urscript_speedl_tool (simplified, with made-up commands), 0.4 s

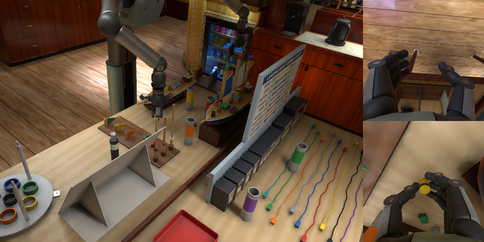R -69 853 1248, -1 100 0, -11 0 99, 17, tips 0 -16 144, 23 11 145, 0 19 147, -23 12 146. L 470 752 1975, 2 100 5, 78 1 -62, 63, tips 0 41 145, 23 -40 146, 0 -40 147, -23 -39 146. Base. Camera 1726, 4 57 82, 100 -7 0

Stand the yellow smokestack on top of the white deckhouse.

right: speedl(in_tool([-0.018, 0.040, -0.053, 0.00, 0.00, -0.17]), a=5)
right: rq_move(250)
right: set_thumb([0.000, 0.000, 0.000])
right: set_index([0.000, 0.000, 0.000])
right: set_middle([0.000, 0.000, 0.000])
right: set_ring([0.000, 0.000, 0.000])
left: speedl(in_tool([0.000, 0.000, 0.000, 0.00, 0.00, 0.00]), a=5)
left: rq_move(127)
left: set_thumb([0.000, 0.000, 0.000])
left: set_index([0.000, 0.000, 0.000])
left: set_middle([0.000, 0.000, 0.000])
left: set_ring([0.000, 0.000, 0.000])
set_base([0.000, 0.000, 0.000])
